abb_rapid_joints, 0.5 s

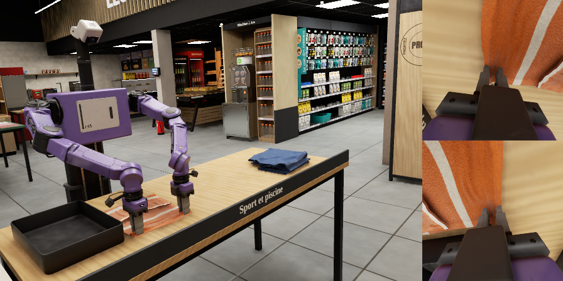R joints 76 18 74 56 -69 -78 -27, 596 -137 816, 0 0 -100, 100 -2 0, 18. L joints 76 8 72 47 -66 -77 -28, 601 82 816, 1 0 -100, -100 2 -1, 17. Torso joints 824. Base. Camera 1599 -706 1361, -70 68 -20, 71 71 -7
T_ROB_R: MoveAbsJ [75.5,18.1,74.4,55.9,-68.7,-77.7,-27.1], vmax, fine, tool0;
T_ROB_R: g_MoveTo 18.1;
T_ROB_L: MoveAbsJ [75.6,8.3,72.5,47.4,-66.1,-77.4,-28.3], vmax, fine, tool0;
T_ROB_L: g_MoveTo 17.0;
Set_torso [824.5];
Set_base [0.0,0.0,0.0];

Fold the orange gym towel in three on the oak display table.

T_ROB_R: MoveAbsJ [75.7,19.3,73.7,58.4,-69.4,-76.8,-25.8], vmax, fine, tool0;
T_ROB_R: g_MoveTo 9.3;
T_ROB_L: MoveAbsJ [75.7,9.4,71.9,49.8,-66.3,-76.9,-27.2], vmax, fine, tool0;
T_ROB_L: g_MoveTo 9.1;
